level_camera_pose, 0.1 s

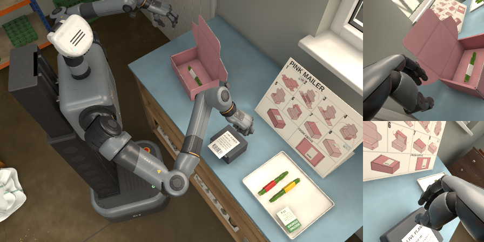R 166 1157 642, -1 100 1, 91 1 -42, 18, tips 16 29 124, 25 64 124, 6 64 125, -13 41 66. L -138 1065 1173, 24 97 6, -95 22 20, 38, tips 17 -20 123, 26 -74 125, 6 -74 124, -13 -40 67. Base. Camera 1288, -6 86 51, 100 7 0
R541789410499600501591501458018t500500500i500500500m500500500r500500500 L466766543524597506405522520038t500500500i500500500m500500500r500500500 B500500500

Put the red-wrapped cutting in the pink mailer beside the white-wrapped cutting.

R552790398500600500583501445019m500501500 Lm500499500
